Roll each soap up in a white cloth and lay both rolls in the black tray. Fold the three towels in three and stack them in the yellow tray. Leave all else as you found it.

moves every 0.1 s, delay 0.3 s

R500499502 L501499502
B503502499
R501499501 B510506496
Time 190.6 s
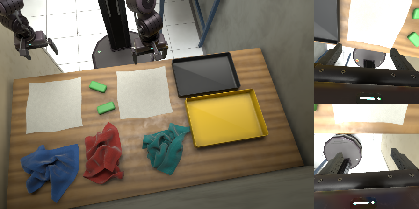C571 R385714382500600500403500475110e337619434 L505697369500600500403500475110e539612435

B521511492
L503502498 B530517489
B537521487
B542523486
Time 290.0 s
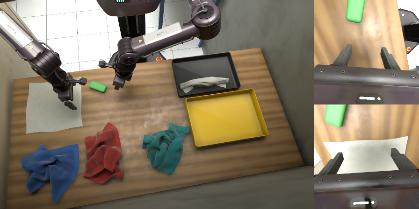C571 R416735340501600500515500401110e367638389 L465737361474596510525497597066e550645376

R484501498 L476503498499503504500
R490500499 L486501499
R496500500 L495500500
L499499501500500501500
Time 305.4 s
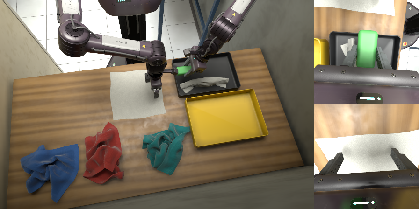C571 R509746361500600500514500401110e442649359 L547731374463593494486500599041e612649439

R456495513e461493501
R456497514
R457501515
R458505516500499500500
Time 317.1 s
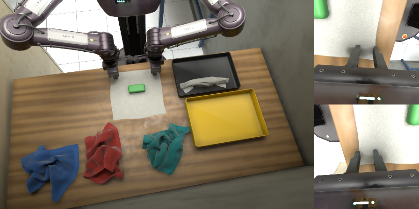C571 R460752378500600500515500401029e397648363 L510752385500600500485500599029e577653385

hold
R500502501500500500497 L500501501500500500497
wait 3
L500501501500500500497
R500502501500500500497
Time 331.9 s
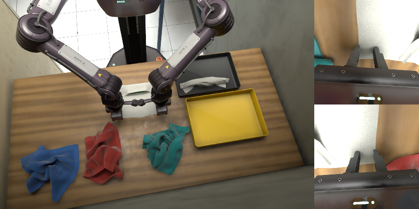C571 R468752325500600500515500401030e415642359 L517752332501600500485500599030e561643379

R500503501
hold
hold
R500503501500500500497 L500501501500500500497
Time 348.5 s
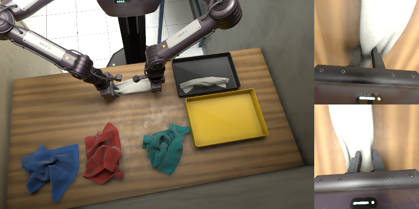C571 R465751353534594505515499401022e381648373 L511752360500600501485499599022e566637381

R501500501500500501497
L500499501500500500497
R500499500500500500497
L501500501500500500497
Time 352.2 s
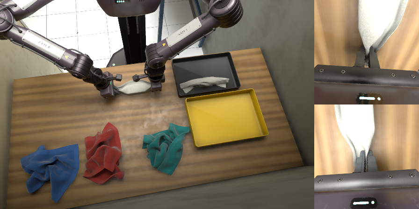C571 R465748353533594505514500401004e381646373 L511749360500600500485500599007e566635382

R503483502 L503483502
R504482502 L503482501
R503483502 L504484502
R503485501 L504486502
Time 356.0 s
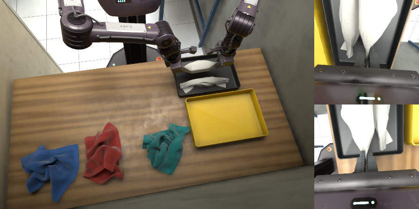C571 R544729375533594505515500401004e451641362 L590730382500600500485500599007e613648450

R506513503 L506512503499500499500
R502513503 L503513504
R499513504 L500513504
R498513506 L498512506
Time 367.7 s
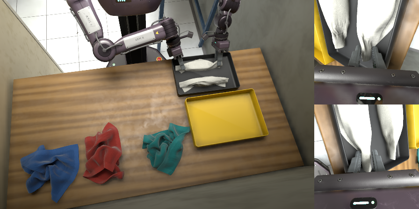C571 R548747388541575448502443418024e457694378 L594747395508581442488559580024e605624467

R498494503501500500500e506491499 L498494503501500500500
R498490506503500501500e505497501 L498490506503500501500
R498486507504499501500e505495500 L497486508505500501500
R496483508506499501500e511469491 L496483508506500501500
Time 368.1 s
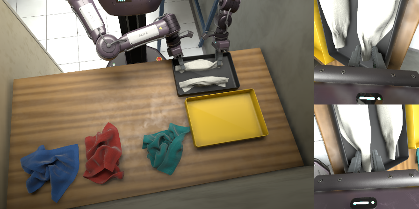C571 R548746388540575448502443418024e462686375 L594747395508581442488559580024e605623468

R491480506507499502500e510455486 L493480506507500501500
R484479501509499505500e498461484 L489479502510500502500
R477480496511499506500e485467481 L484479498512500502500
R471479491513499506500e475462478 L481478494514500501500
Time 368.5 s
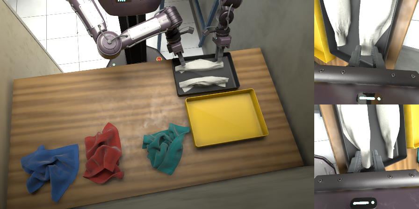C571 R546738391540580456504450413024e465674372 L593739398507586450487551585024e599613470

R466478488514499507500e468459478 L478478492516500502500e504500486
R464478487514499508500e465457482 L476478492516500502500e510505479
R464479488513499508500e463456487 L476479491514499501500e514511476
R462482489511499507500e463457492 L475481492511499501500e513512474
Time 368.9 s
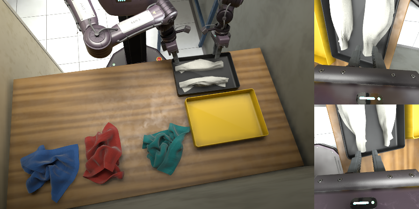C571 R534729388532591472509468406024e455657363 L585730396504595469486531594024e597609468

R458484490508499507500e463457497 L472483494509500502500e510509472
R455487492506499507500e465459502 L468486495507500501500e507504470
R454489493504500507500e466470503 L467489496505500501500e502500469
R456491493503500507500e468475505 L468491496503501501500e507511472
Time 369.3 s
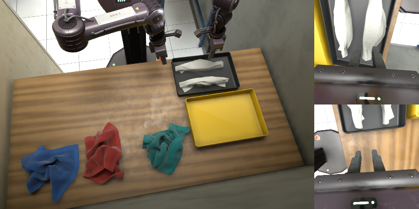C571 R517721383522597488513485402024e438638359 L574722392503599487485513598024e602613457

R459492494503500506500e469480506 L470491496502501501500e513526475
R459491494503500506500e467489506 L470491496503500501500e510523470
R456491493503500507500e465490507 L469490496503500501500e497502466
R456491492503500507500e468483512 L468490495503500501500e488485468
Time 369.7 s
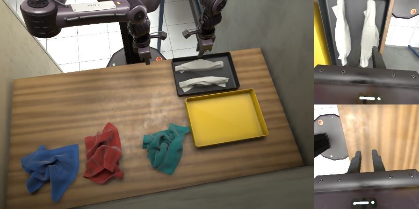C571 R498717380512599494514492401024e423625362 L560717391502600494485507599024e605619445

R460492494503500506500e472485513 L470491496503500501500e485481472
R470494497502500504500e479493509 L477493498e487485481
R481496498501500503500 L486495499501501501500
R490498499 L493498501
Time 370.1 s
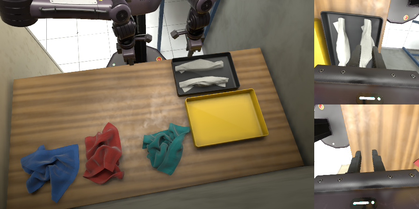C571 R479714377503600499515498401024e408620367 L547714389501600499485501599024e601615431

R497499500 L498499501
hold
hold
R499499501 L500500501500500500538
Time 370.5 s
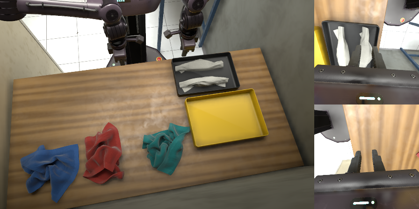C571 R474713376500600500515500401024e404619368 L543713389500600500485500599024e599613428

L503502501
L508505501
L516510502
L524515504
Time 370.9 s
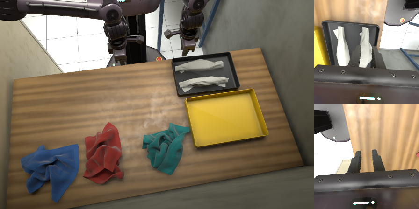C571 R474713376500600500515500401024e404619369 L543713389500600500486500599024e599613428

L530520505
L533522505
L532522504500501499500
L528522503
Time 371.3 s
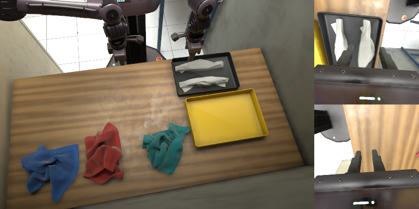C571 R474713376500600500515500401024e404619369 L552718389499600500486500599062e603618432

L522523503500501499500
L516522503
L512519502499501500500
L509516501499501500500
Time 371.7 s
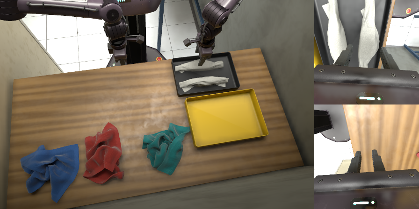C571 R474712376500600500515500401024e404619369 L565729390500600500487500599062e609629441

L505511502
L502506501
L501502501
hold
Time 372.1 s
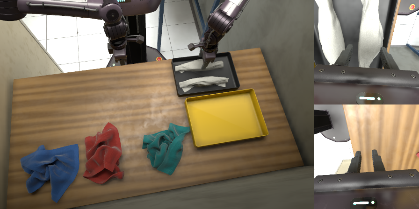C571 R474713376500600500515500401024e404619369 L571738391500600500488500599062e611635443

L499499501
hold
hold
L499500501
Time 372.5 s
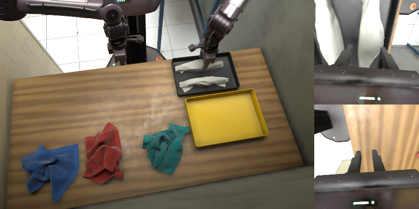C571 R474713376500600500515500401024e404619369 L571739391500600500488500599062e611635443

L499501501
L499503501
L500504501
L500504501
L499505501
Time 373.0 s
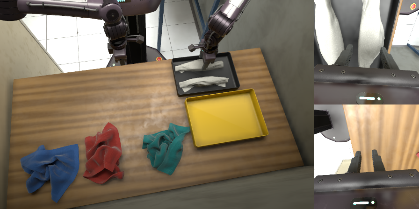C571 R474713376500600500515500401024e404619369 L571739391500600500488500599062e611635443

L499505501
L499504500
L499504501
L500505501
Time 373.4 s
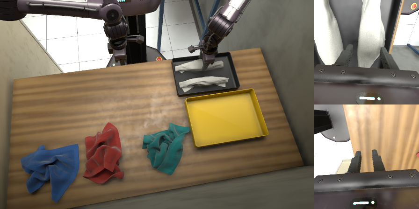C571 R474713376500600500515500401024e404619369 L571742391500600500488500599062e611635441

L500505501
L499504501
L499504501
L499504500
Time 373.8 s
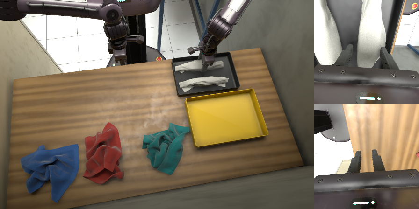C571 R474713376500600500515500401024e404619369 L572745391500600500488500599062e610635440

L499505501
L499505501
L500504501
L500503500
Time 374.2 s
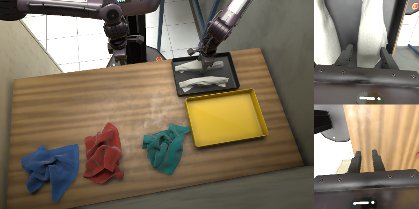C571 R474713376500600500515500401024e404619369 L571747391500600500488500599062e610635438

L499502500
hold
hold
L499499501500500500495
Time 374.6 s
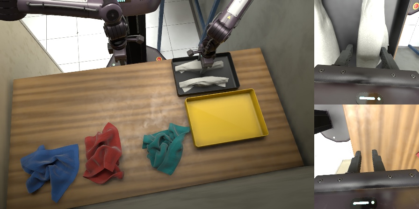C571 R474713376500600500515500401024e404619369 L572749391500600500488500599062e610635436

hold
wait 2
L499499501500500500495
L499499501500500500495
L500499501500500500495
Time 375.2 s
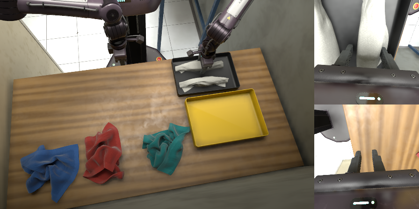C571 R474713376500600500515500401024e404619369 L572749391500600500488500599057e610635436

L500499501500500500495
hold
L499499501500500499495
hold
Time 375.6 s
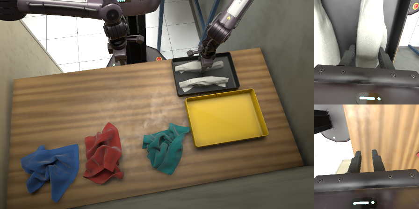C571 R474713376500600500515500401024e404619369 L572749391500600500488500599050e610635436

L499500501500500500495
hold
hold
hold
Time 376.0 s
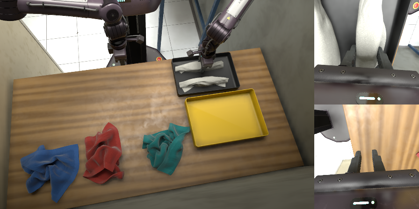C571 R474713376500600500515500401024e404619369 L572749391500600500488500599045e610635436

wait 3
L499498500499500500500
L499496500498500500500
L500492500497500499500e503505511
L500489499496500499500
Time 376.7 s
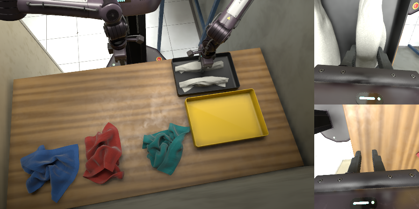C571 R474713376500600500515500401024e404619369 L572749391500600500488500599044e610635436

L500488496493500498500
L501488495491500498500
L501490495491500498500
L500493494490500498500
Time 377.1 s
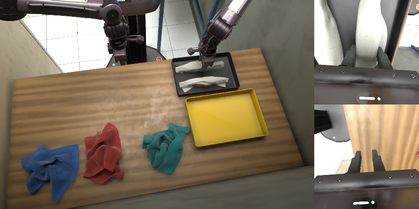C571 R474713376500600500515500401024e404619368 L572745389501600493488507599044e612639444

L500494493489501498500e493567541
L499494492487501498500e484569544
L501495493486500498500
L501498493486499498500
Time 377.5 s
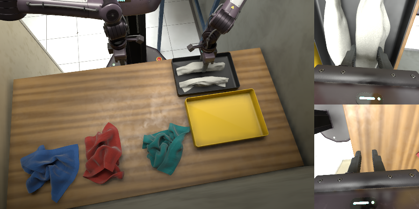C571 R474713376500600500515500401024e404619368 L572742386503598479489521597044e613651455

L501501495488499498500
L500503498492500498500
L499504502496500499500
L498505505
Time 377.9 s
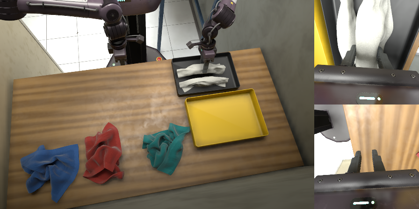C571 R474712376500600500515500401024e404619368 L573742383506591458490542590044e601680479

L498505507502500500500
L497504508504500500500
L497504509505500501500
L498504509507500502500
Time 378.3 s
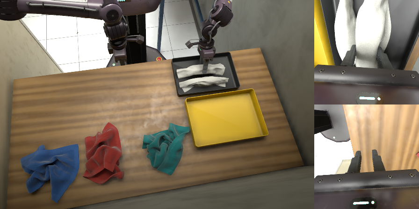C571 R474713376500600500515500401024e404619368 L573744384507590456490544589044e597682484

L498504509509500502500
L497503509511500502500e528469463
L497503508512500502500e531454455
L498502507512500501500e525451454
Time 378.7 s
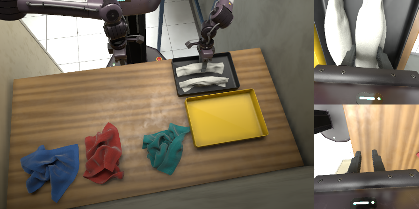C571 R474713376500600500515500401024e404619368 L572746388505594466489534593044e602679478

L502501507510499501500e518442455
L502501506510500501500e510431450
L497502506511501502500e501440447
L496501503510501502500e495459454
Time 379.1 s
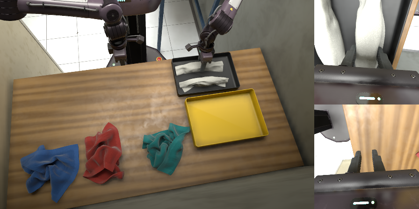C571 R474713376500600500515500401024e404619368 L572748390503598483488517598044e612656458

L498501502508500502500e495479470
L499500502505500501500
hold
L499499502
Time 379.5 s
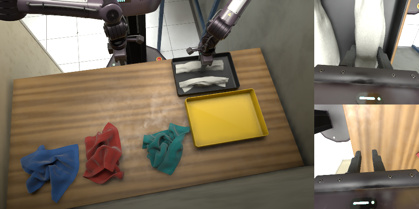C571 R474713376500600500515500401024e404619369 L572749392501600497488503599044e612639443

hold
hold
L500499501500500500514
hold
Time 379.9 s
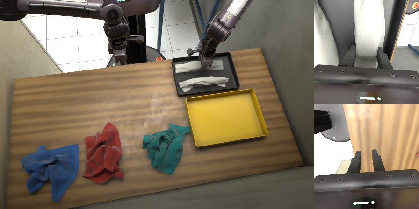C571 R474712376500600500515500401024e404619368 L571749392500600500488500599044e611637439

L499499501
hold
hold
hold
L500497501
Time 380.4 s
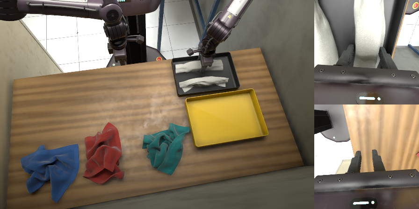C571 R474713376500600500515500401024e404619368 L571749392500600500488500599058e611637439

L500493501
L499488501
L498484500
L498480500
L497476499
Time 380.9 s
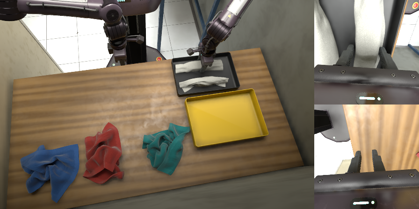C571 R474713376500600500515500401024e404619368 L572747392500600500488500599058e611637441

L494474495
L490474490
L485473484500499500500
L481472480
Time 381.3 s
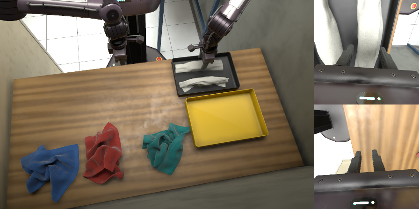C571 R474713376500600500515500401024e404619368 L571738391500600499488501599058e611635443

L479471478500499500500
L479471478
L480474480500499500500
L483479483500499500500
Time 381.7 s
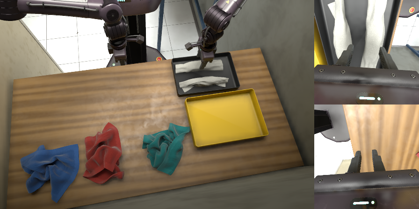C571 R474713376500600500515500401024e404619368 L564726383500600500487500599058e606624434

L488485488
L493490493
L497495498
hold
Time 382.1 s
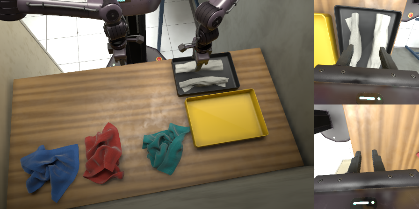C571 R474713376500600500515500401024e404619368 L556716375501600500486500599058e600615426

hold
hold
L499499500500499500500
L500499500
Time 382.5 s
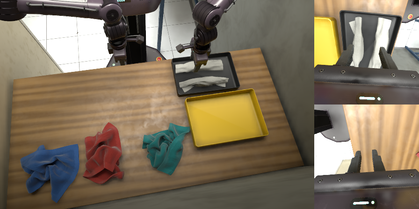C571 R474713376500600500515500401024e404619368 L555714374500600500486500599058e599615426

L502499501499499500500
L505498501499498500500
L508497500499496501500
L510496499499495501500e504501509
